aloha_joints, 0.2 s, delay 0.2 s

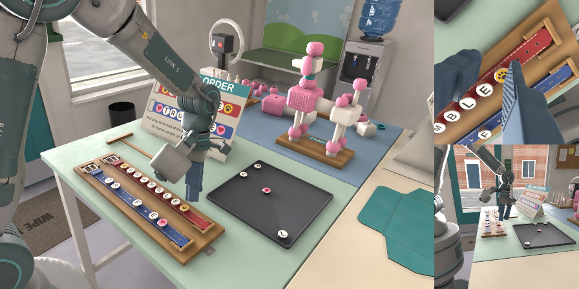R joints 1 18 117 -6 55 -121, 447 -34 888, -16 -9 -98, -81 -55 18, 28. Torso joints 67. Base. Camera 44 -446 1370, 66 56 -50, 66 -75 4
[0.026, 0.306, 2.043, -0.113, 0.954, -2.116, 0.31, 0.067, 0.000, 0.000, 0.000]

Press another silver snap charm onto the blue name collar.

[0.228, 0.414, 1.872, -0.168, 0.976, -2.323, 0.32, 0.067, 0.000, 0.000, 0.000]
